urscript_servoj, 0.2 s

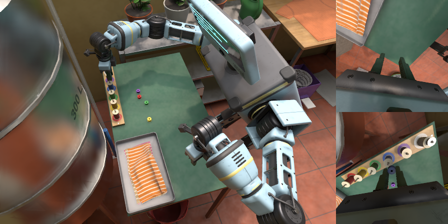R joints 128 35 -81 65 -92 102 -135, 646 -294 106, -1 -1 -100, -25 -97 1, 20. L joints 140 63 -79 129 112 -105 0, 380 272 164, 0 0 -100, -93 -36 0, 40. Torso joints 293. Base. Camera 588 579 983, -15 -54 -82, -96 27 0
servoj([2.2398, 0.6088, -1.4156, 1.1320, -1.6032, 1.7821, -2.3635]) # right
rq_move(208) # right
servoj([2.4487, 1.1042, -1.3743, 2.2467, 1.9604, -1.8353, 0.0074]) # left
rq_move(162) # left
set_torso([0.293])
set_base([0.000, 0.000, 0.0000])

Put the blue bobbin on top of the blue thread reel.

servoj([2.2394, 0.5699, -1.4192, 1.0799, -1.6124, 1.7724, -2.3778]) # right
rq_move(215) # right
servoj([2.4492, 1.1039, -1.3739, 2.2472, 1.9612, -1.8349, 0.0083]) # left
set_base([0.000, 0.000, 0.0001])
